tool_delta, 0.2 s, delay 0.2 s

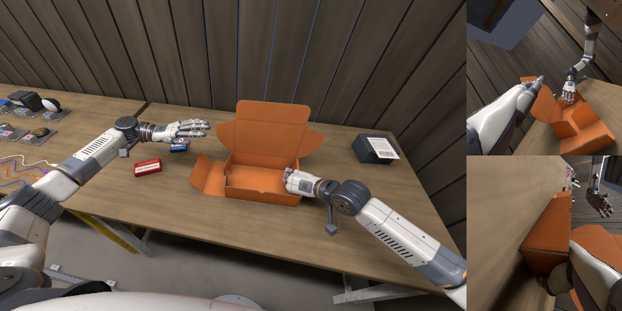R 222 569 378, 14 72 68, -98 0 21, 5, tips 13 32 124, 21 51 125, 4 52 125, -12 56 121, -28 77 109. L -135 448 437, 74 67 -7, -67 74 7, 28, tips 57 -103 75, 26 -139 102, 4 -153 102, -18 -145 97, -40 -123 85. Base. Camera 591, 0 74 67, 100 0 0

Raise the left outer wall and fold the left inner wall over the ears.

R505499507500498500496t501516495i499492496m500497499r500500500l500500500 L499501501500500500562t473607551i495532521m500540522r504527520l508511512 B500500500
